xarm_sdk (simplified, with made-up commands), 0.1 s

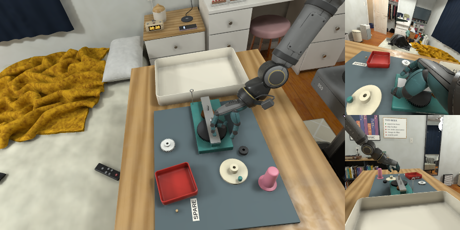R 560 119 101, 20 49 -85, 94 -33 3, 24, tips 13 14 104, 13 65 105, 5 36 62. Base. Camera 669 484 634, 6 -66 -75, -99 7 -14
arm.set_servo_cartesian([560.1, 118.9, 100.7, 178.3, -31.8, 71.4])
arm.set_gripper_position(254)
arm.move_thumb(12.9, 13.7, 104.2)
arm.move_index(13.1, 64.6, 105.4)
arm.move_middle(5.3, 36.3, 62.0)
base.move(0.0, 0.0, 0.0)

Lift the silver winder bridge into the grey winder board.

arm.set_servo_cartesian([569.7, 77.4, 113.8, 177.3, -21.2, 77.8])
arm.set_gripper_position(253)
arm.move_thumb(13.7, 13.4, 104.1)
arm.move_index(13.1, 64.7, 105.4)
arm.move_middle(5.4, 36.1, 61.6)
base.move(0.1, 0.2, 0.0)
